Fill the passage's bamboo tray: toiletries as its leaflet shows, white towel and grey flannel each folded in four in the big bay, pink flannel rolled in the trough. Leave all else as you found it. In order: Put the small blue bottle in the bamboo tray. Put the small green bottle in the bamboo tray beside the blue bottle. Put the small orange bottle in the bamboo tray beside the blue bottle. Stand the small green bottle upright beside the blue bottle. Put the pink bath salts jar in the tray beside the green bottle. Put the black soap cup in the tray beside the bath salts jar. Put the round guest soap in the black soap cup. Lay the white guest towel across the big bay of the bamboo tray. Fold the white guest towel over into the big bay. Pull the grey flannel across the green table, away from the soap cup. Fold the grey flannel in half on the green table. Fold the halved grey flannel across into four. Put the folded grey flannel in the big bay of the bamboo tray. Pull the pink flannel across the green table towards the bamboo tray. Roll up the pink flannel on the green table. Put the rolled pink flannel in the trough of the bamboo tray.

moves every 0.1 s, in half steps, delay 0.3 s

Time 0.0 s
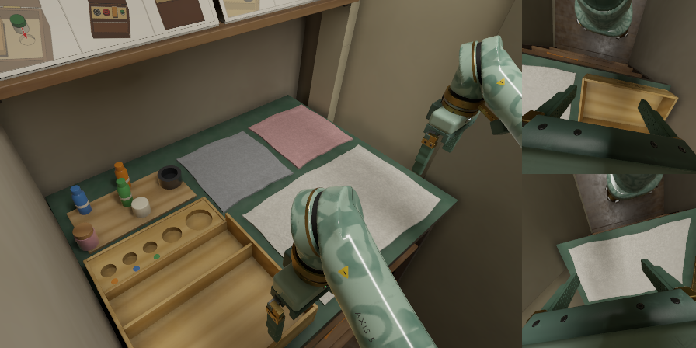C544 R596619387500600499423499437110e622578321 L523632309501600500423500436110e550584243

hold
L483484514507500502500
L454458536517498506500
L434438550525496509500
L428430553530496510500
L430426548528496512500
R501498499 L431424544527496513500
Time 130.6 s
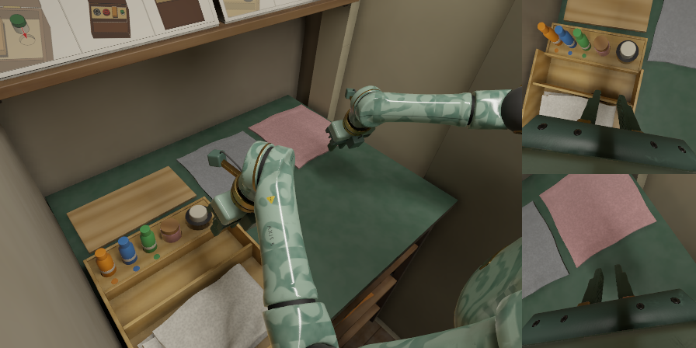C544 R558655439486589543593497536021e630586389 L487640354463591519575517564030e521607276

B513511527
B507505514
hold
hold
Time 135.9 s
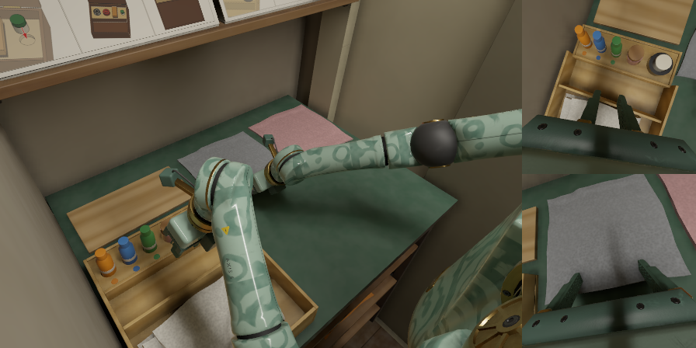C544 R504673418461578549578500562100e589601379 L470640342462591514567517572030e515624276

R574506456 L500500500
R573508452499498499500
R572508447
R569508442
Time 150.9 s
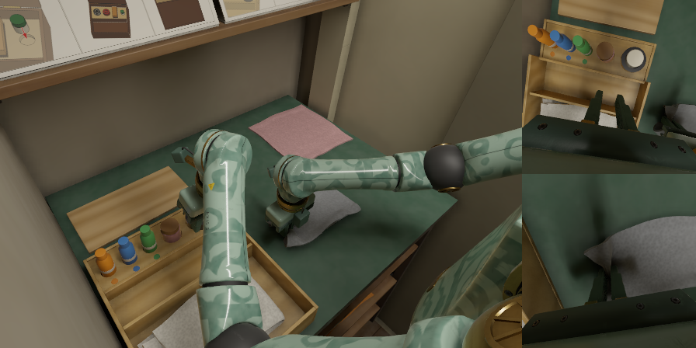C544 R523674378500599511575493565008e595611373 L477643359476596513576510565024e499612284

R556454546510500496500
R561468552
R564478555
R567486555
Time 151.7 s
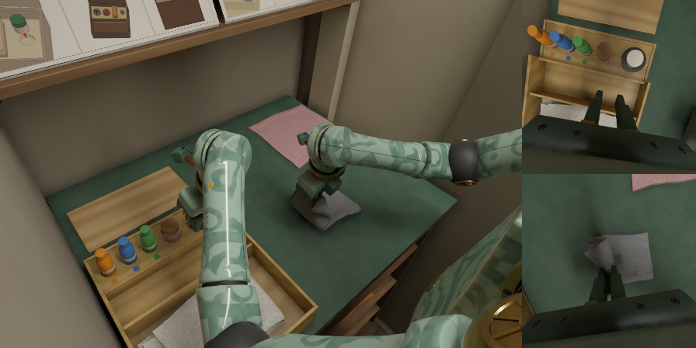C544 R542658394504597525575481563007e612615383 L477643359477596513576510565024e499612284

R550534540497502494500
R542536532494502491500
R536538529492502491500
R531538526493502493500
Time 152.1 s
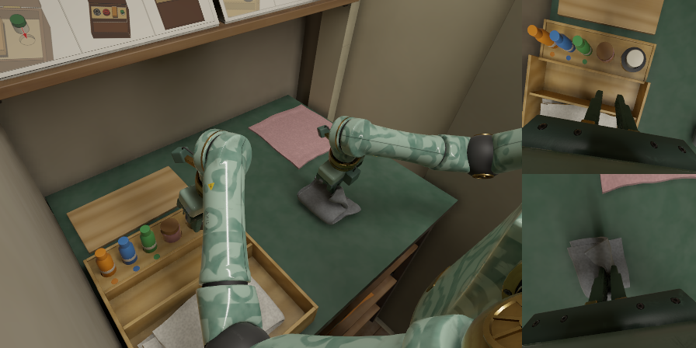C544 R555662405505597525575480563007e625615389 L477643359477596513576510565024e499612284

R520522514
R508508506
R503502500500500500500
hold
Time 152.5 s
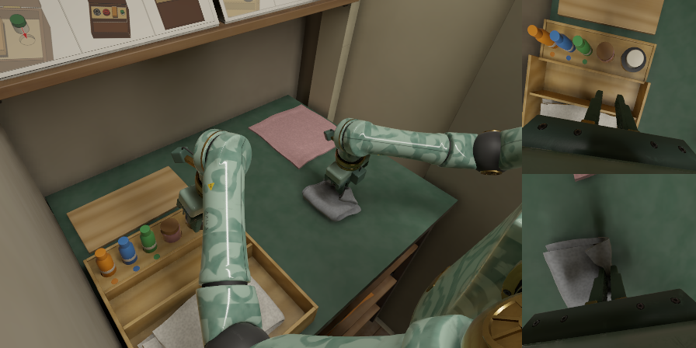C544 R563670412510598520575479563007e629614391 L477643359477596513576510565024e499612284

R500500500500500500524 L508500503501500499530e508506503
L546508525507500493500e524514510
R500496500 L588516545514500486500e538522519
R501472501496502496500 L611518557517500483500e545524523
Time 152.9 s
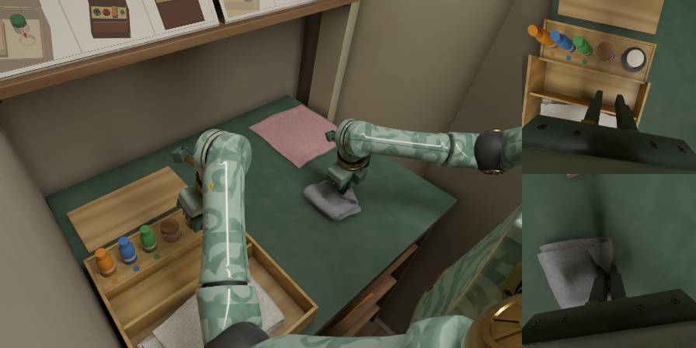C544 R564671412510598519575480563007e630614391 L477643359477596513576510565024e499612284

R500448508494502494500 L614518557519500482500e548522523
R485442537506498497500 L612518559519500482500e549520522
R471452567521494502500 L611518557519502482500e548518521
R456464593534492509500 L612518559519502482500e548516521
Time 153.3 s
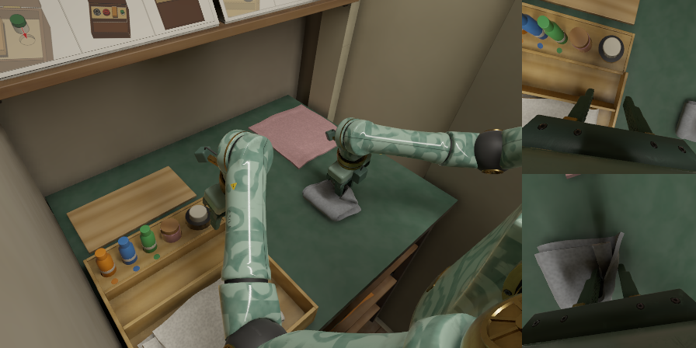C544 R564669413512598518575479563031e629614391 L492646367485597521576498565054e506616287

R447478604539490515500 L612518559519500479500e549514519
R440494602529490525500 L611518557519500479500e551512518
R435506596516490534500 L609518556517500483500e551510521
R435518591512492541500 L600526551511500492500e550504526
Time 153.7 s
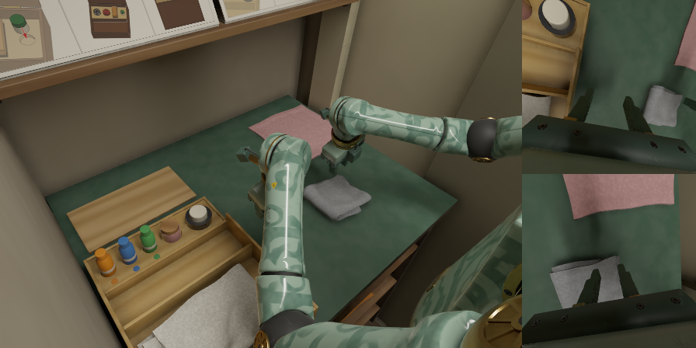C544 R558659425509595530573473562031e624609395 L515650379497594533575480563054e517619292

R441530580511492545500 L584536547503500503500
R452544560509494550500 L562550538490500521500
R468550539506494547500 L536554526480498534500
R487534518505496531500 L515534513484498527500
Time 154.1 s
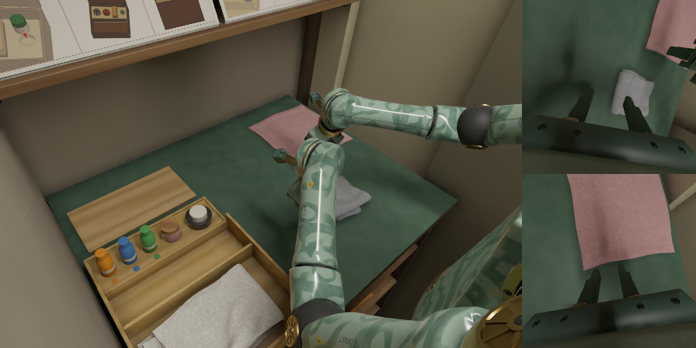C544 R545660446488589544575480562031e620604399 L538654391508590543571465561054e528621297

R497512506 L503510503
hold
hold
L499502501
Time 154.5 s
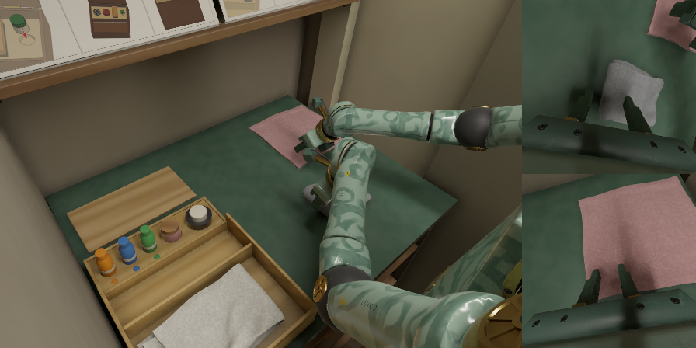C544 R538669455462580546577499564031e621605398 L548664397492594534575483564054e537616308

L500516511
L500528520
L500534514
L501534504
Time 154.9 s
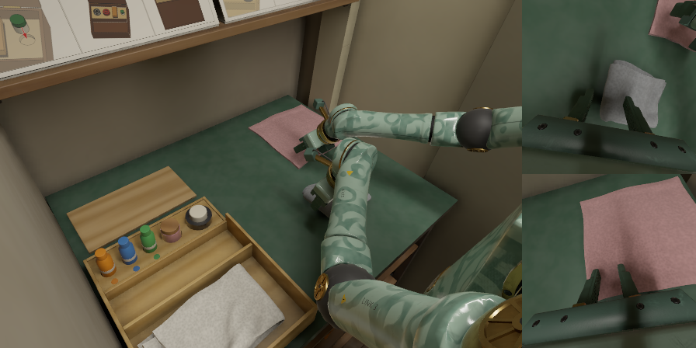C544 R538669455460579547576500565031e622605398 L547664397491594534575484564054e537616308

L500522500500500500500
L500510500
L501506499
L501506499
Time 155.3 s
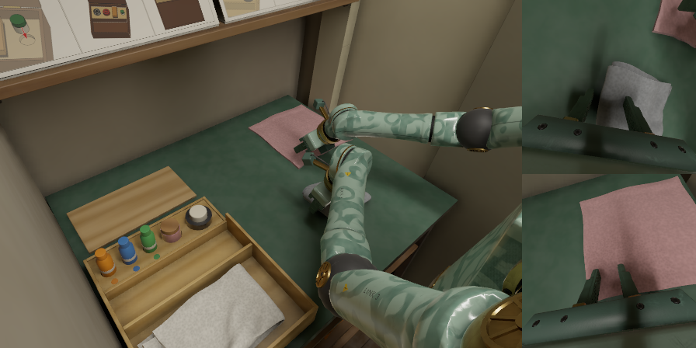C544 R538669455460579547576500565031e622605398 L547670400491594533575484564054e537614311

hold
hold
hold
Le483492505
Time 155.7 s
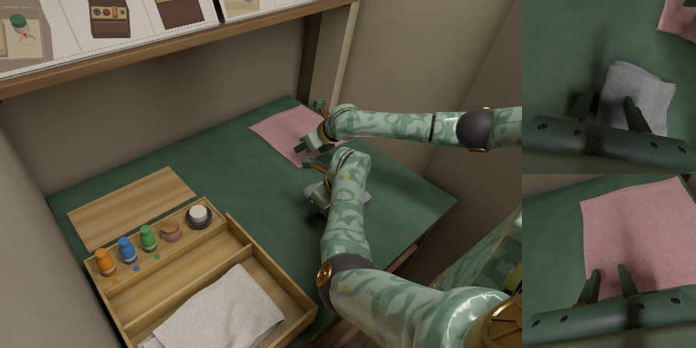C544 R538669455460579547576500565031e622605398 L547673400491594534575484564054e538614311

Le466484511
L499502499e460478513
Le462474515
L499502499500500500460e464472518
L507504507500500500460e485474522
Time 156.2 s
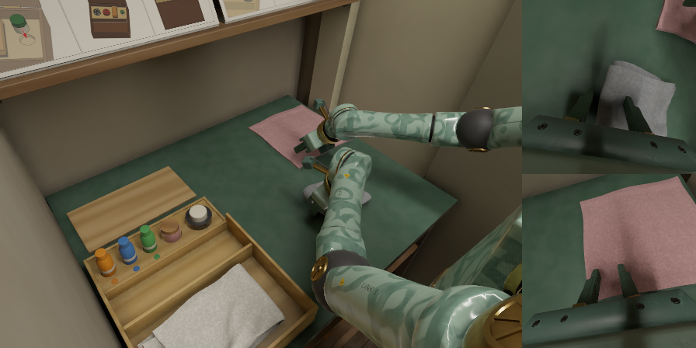C544 R538669455460579547576500565031e622605398 L548673400491594534575484564054e534613312

L520506517497500500464
L522506517
L520510509
hold
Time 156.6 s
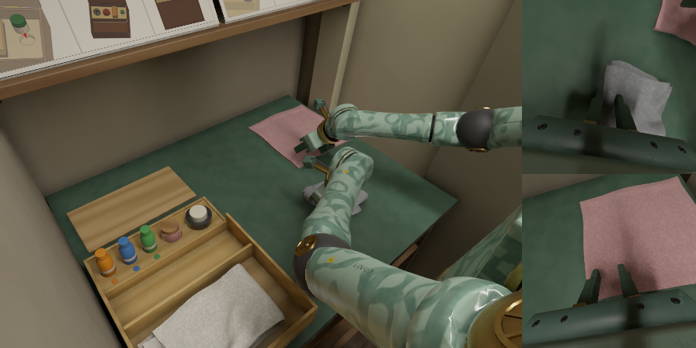C544 R538669455460579547576500565031e622605398 L548673401491593535575484564016e528607316

hold
hold
hold
L499472493498502524500
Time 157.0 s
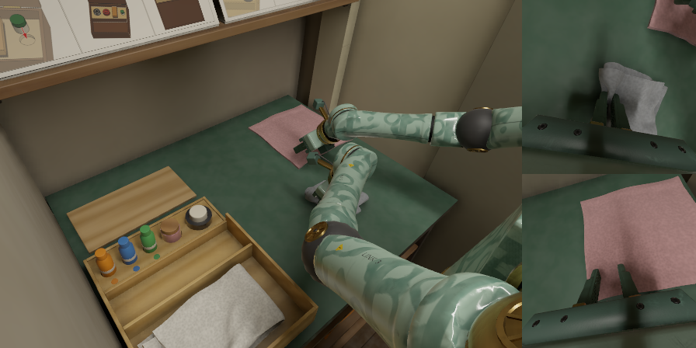C544 R537669455460579547576500565031e621605398 L550672403491594533576485564008e531605319

L489432486499502551500
L479410481499502565500
L474408475496502565500
L467414463493502556500
L458426448492500544500
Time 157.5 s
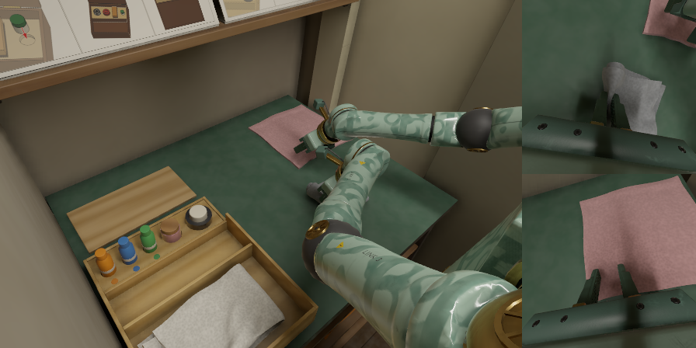C544 R538669455460579547576500564031e622605398 L550666402475591533578498563008e531605319

L446446430490496527500
L439460414488494511500
L435472407486494503500
L434476406484494501500
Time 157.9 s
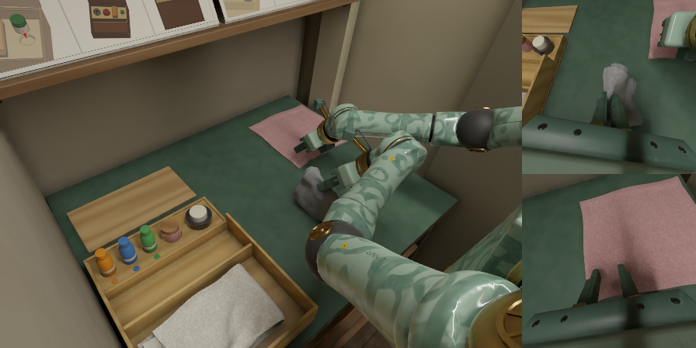C544 R538669455460579547576500565031e622605398 L543649394444577532574529560008e532606318

L432478407484494501500
L435478407487494501500
L434480406487494501500e530548421
L434482406486494500500e548546423
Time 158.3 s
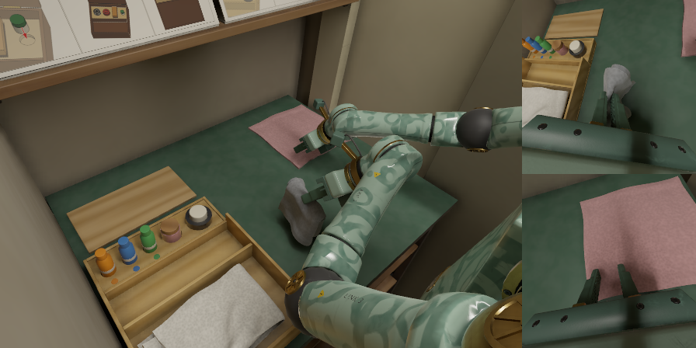C544 R538669455460579547576500565031e622605398 L530642376441577524572536559008e525616303

L437490408489492497500e545538426
L439500411494494491500e530528427
L443508416499494487500e517520425
L448512420502496484500e511514428
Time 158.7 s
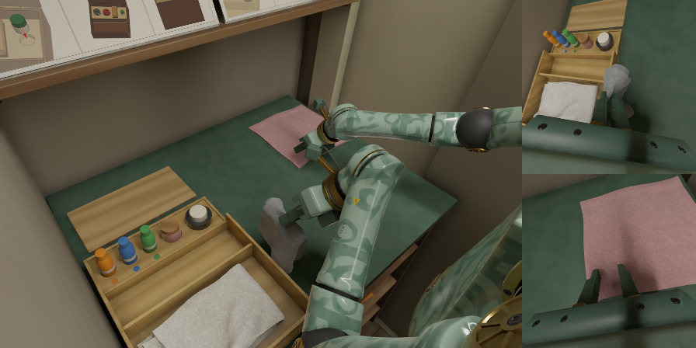C544 R538669455460579547576500565031e622605398 L518638359442580517571540558008e529626287

L449520421503496483500e493508423
L452526427502496484500e477500425
L454534436492494491500
L457544444477492500500
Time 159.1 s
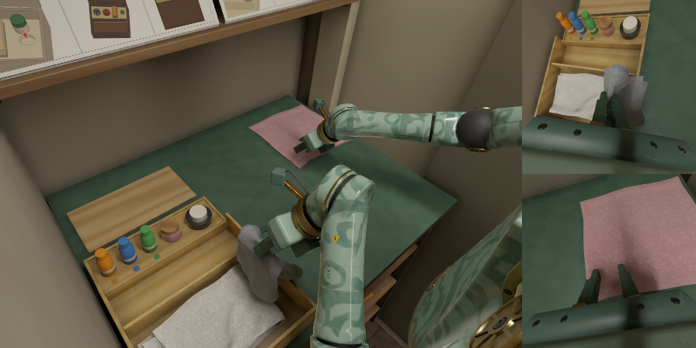C544 R537669455460579547576500565031e622605398 L505639339450585513572534560008e533631271

L463550453472492505500
L464552457472492505500
L463550458473492501500
L464544463476492498500
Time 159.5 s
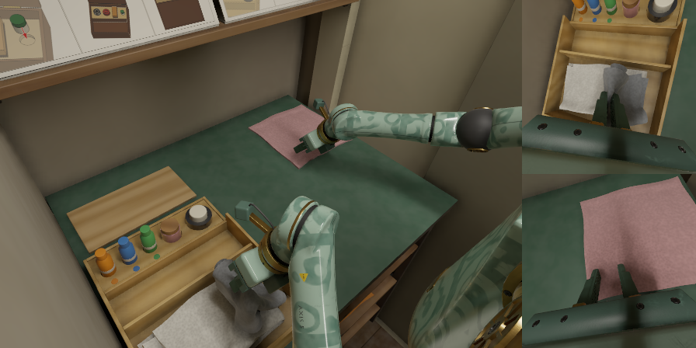C544 R538669455460579547576500565031e622605398 L495647325455589506572533561008e529630259

L467540465480490491500
L469536468485490484500
L469534471488490481500
L471530475489490483500
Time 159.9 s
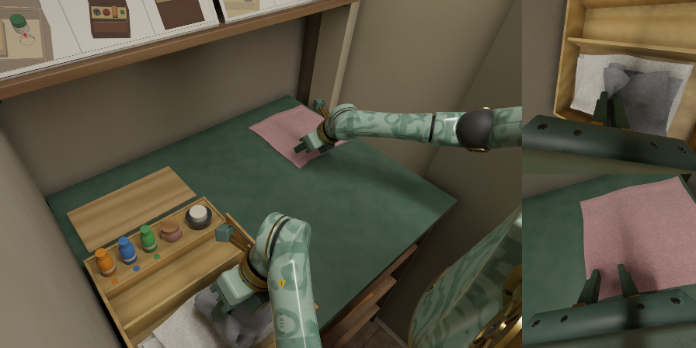C544 R538669455460579547576500565031e622605398 L487657317454588486568545558008e525629257

L482520484
L494508494497498497500
hold
hold
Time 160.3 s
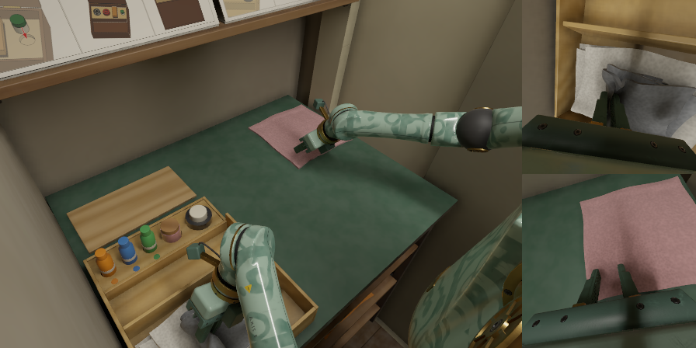C544 R538669455460579547576500565031e622605398 L481665311467591474569542558008e523629259

L500500500500500500500
hold
hold
hold
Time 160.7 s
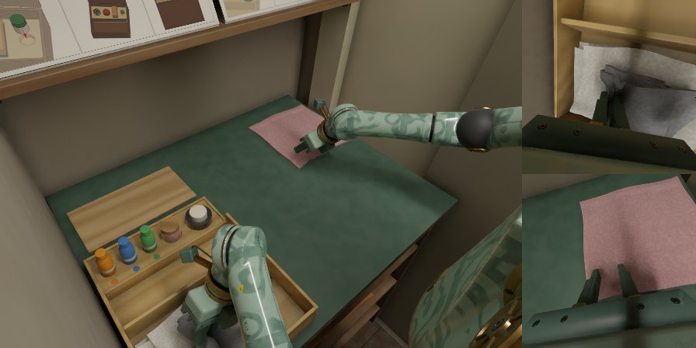C544 R538669455460579547576500565031e622605398 L480666310469591473570541559008e523629259

L499502499500500500537
hold
hold
L504502501
hold
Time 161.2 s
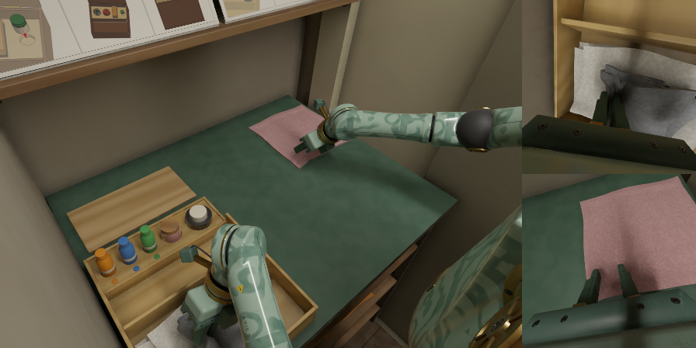C544 R538669455460579547576500565031e622605398 L480666310469591473570541559008e523629259

L504488501506502500500
L503464500513504502500
L504450507520504500500
L504444518523506500500
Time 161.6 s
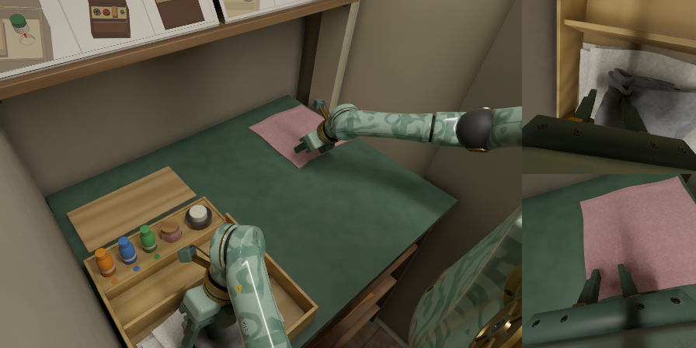C544 R538669455460579547576500565031e622605398 L480665310469591473570541559044e523629259

L506450550525506500500
L509458581530506502500
L510466599531504503500
L511470603531504503500
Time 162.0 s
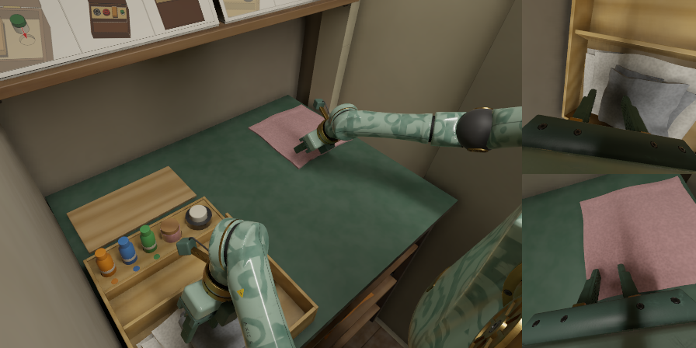C544 R538669455460579547576500565031e622605398 L480656312468594485571534561045e525629258

L511472603530506502500
L511472603532506502500
L511470606532506502500
L511472603531506503500e484488538
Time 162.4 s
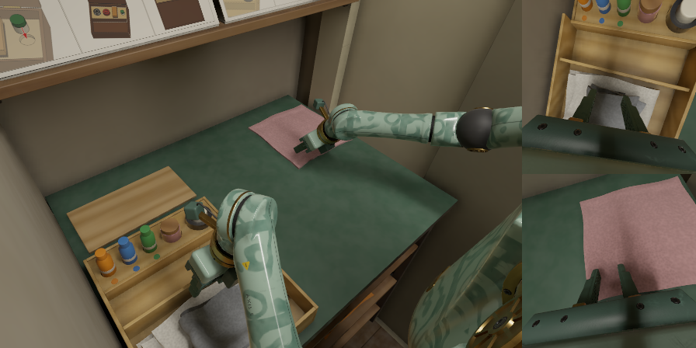C544 R538669455460579547576500565031e622605398 L482648331466594507573522565045e520628265

L509480569523504503500
L505490528
hold
hold
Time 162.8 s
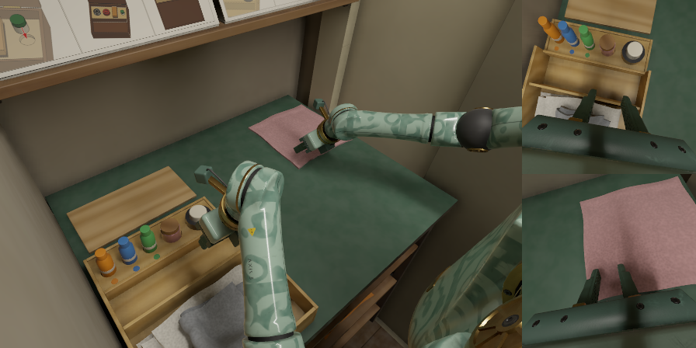C544 R538669455460579547576500565031e622605398 L484643353465590528575509565045e515624274

hold
R497510497
R494524494
R494524494
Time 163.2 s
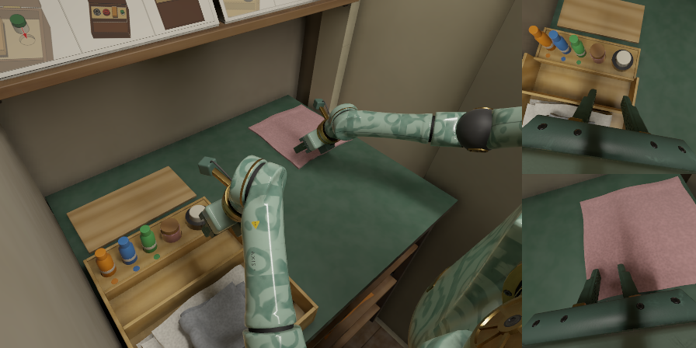C544 R538669455460579547576500565031e622605398 L484641357465588532576506565045e515624275

R499514496
R501506499
R501506499
R501506499
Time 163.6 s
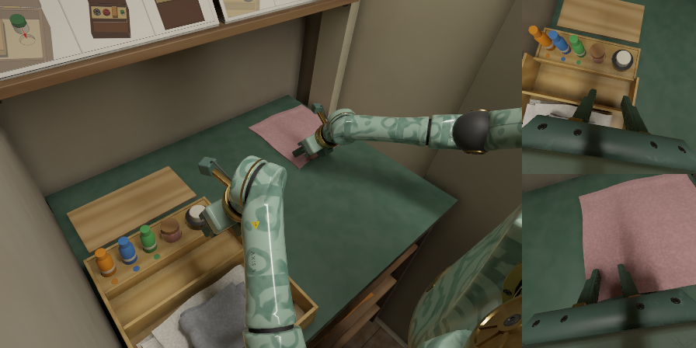C544 R537673455460579547576500565031e619606397 L484641357465588532576506565045e515624275

hold
hold
R500506486
R495506455
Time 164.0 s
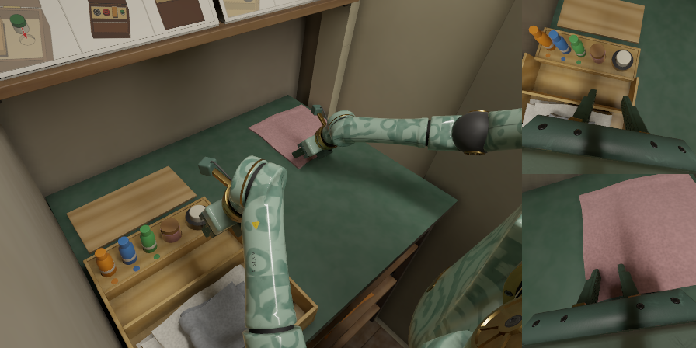C544 R537673454460579547576500565031e619606396 L484641357465588532576506565045e515624275

R491506425
R489504411
R489506408
R487506409
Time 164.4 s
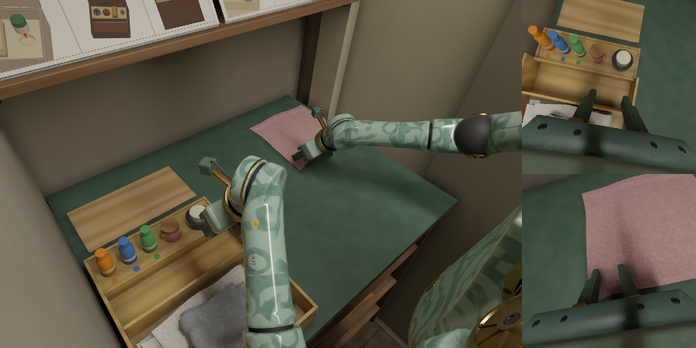C544 R536674449460578548577500564031e621608396 L484642357465588532576506565045e515624275

R489506411
R489506408
R489506408496498499500
R489506408
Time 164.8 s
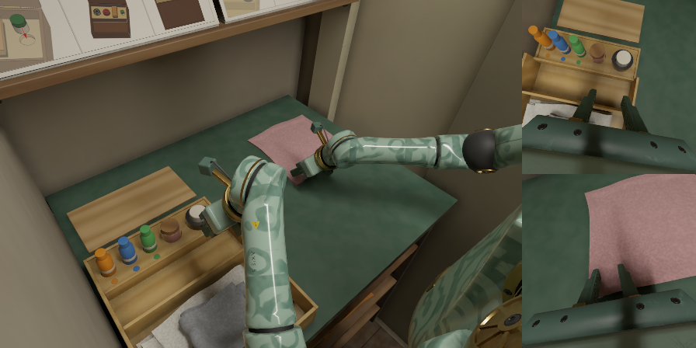C544 R534673432460578548577500564031e624614390 L484641357465588532576506565045e515624275

R489506408
R489506408
R489506408
R487506406
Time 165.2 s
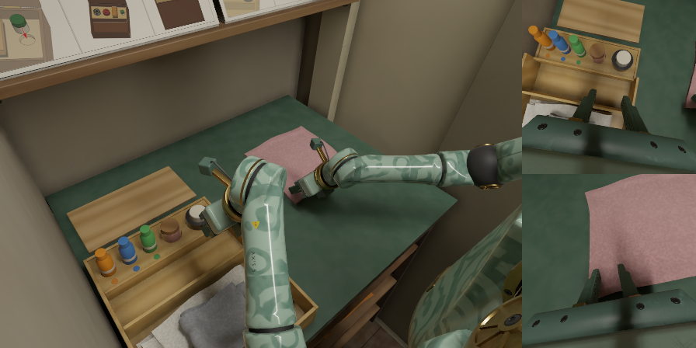C544 R532673414460579547576500565031e625619384 L484641357465588532576506565045e515624275

R487506406
R490506406
R490506406
R489506408
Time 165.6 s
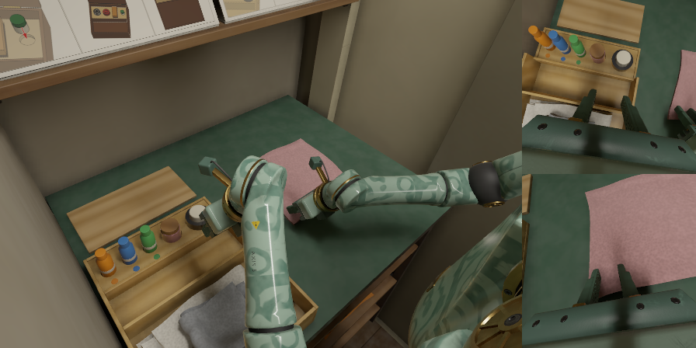C544 R529673397460579547576500565031e624623375 L485641357465588532576506565045e515624275

R490506418
R495504449
hold
hold
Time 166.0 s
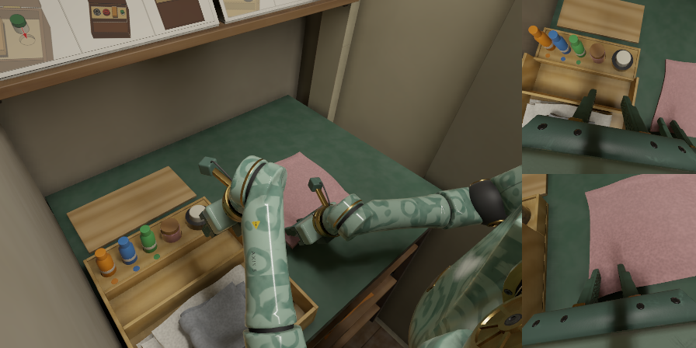C544 R527673379460579547576500565031e621627366 L485641357465588532576506565045e515624275

hold
R510476504473500492514 L520510509503480486500
R522450515451504486500 L542520518506460472500
R532452527451520492500 L553522524506452466500
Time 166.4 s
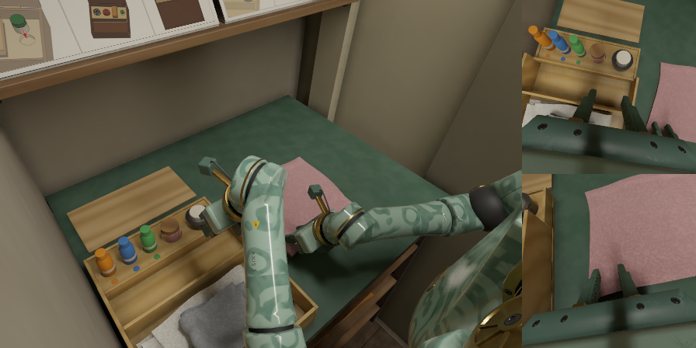C544 R527673376460579547576500565031e620628362 L485641357465588532576506565045e515624275

R539472535459542498500 L553522524506450466500
R543486536466554499500 L552522522506450469500
R546492539467558501500 L553522524506452469500
R547494540467558501500 L553522524506452466500
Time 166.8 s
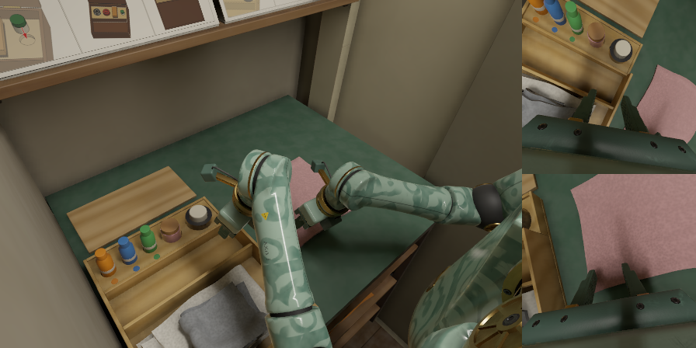C544 R532666379468591526582513555045e621628363 L493645361474593527555491583045e524626282

R547496540467558501500 L552522525506452466500e542496526
R546496539466558499500 L552522525508450468500e522496515
R545494538469556499500 L552520525506452469500e501498504
R545494538469556499500 L552520525506452466500e499500501
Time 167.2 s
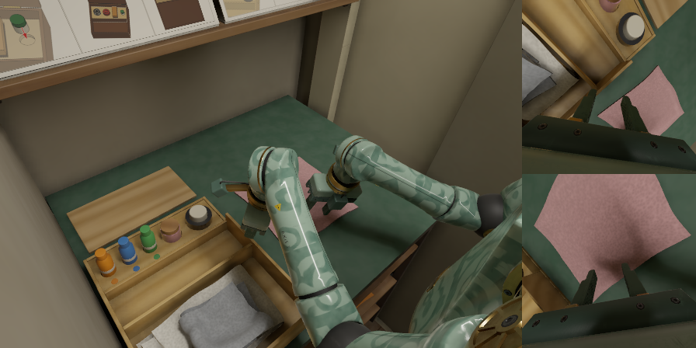C544 R541664388476596514597523513045e621629358 L504650366488596525518477596045e536626291

R545494540469556499500 L552520525506452466500e499500499
R543492539467556501500 L553520526508452468500e500502494
R542494537467556501500 L550520526506452469500e502502493
R539502535470554498500e488494517 L543528522499456470500e496500499
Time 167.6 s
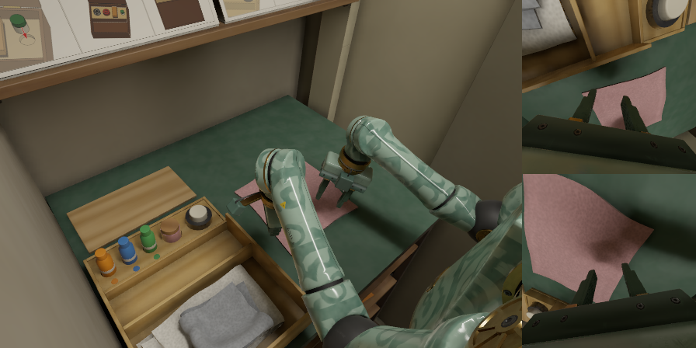C544 R550663396479598500592520467045e618629354 L515655371502596527477474594045e539626293

R532512530473550495500e500496525 L535538519492462474500e497496508
R521538522482530493500e508498526 L521554513476476484500
R510558510490510490500 L510560504465490489500
R506544503 L501538499473498495500
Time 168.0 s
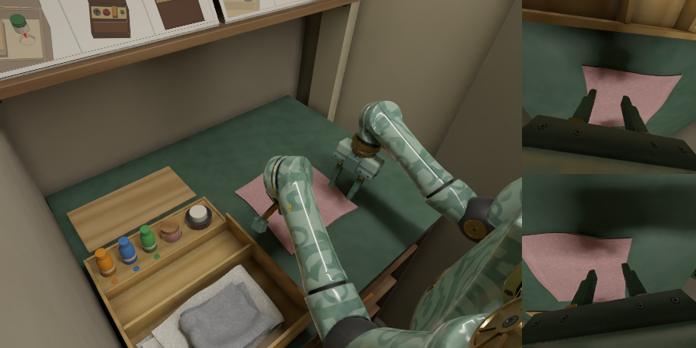C544 R559663404476596486571508430045e614627354 L525661376513594531442482579045e539626292

R501516501501500496500 L499512499
hold
hold
L499502499
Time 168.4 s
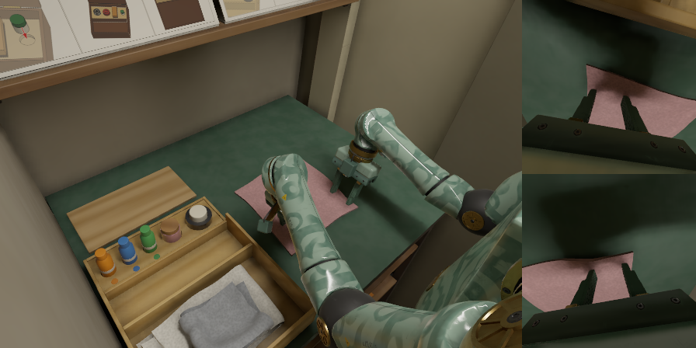C544 R561672406480596481565499424045e615627359 L527670378518597514435501576045e538621301

R497506497 L494512497
R494512494 L492520494
R494512494 L493518496
R499508496 L499510499
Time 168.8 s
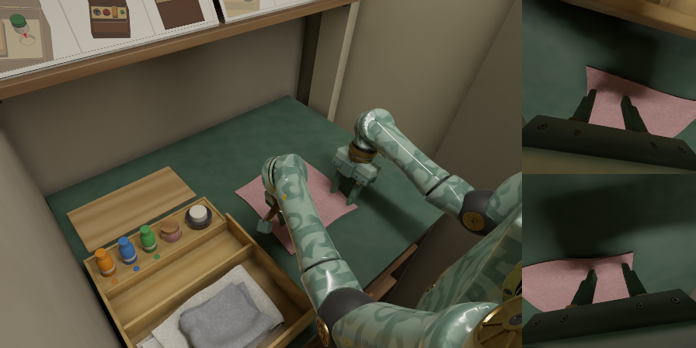C544 R561672406481596482565499424045e615627359 L526671378517597514435501576045e538621301

R500504497 L501504501
R500504497 L501504501
L501504501
R499504499
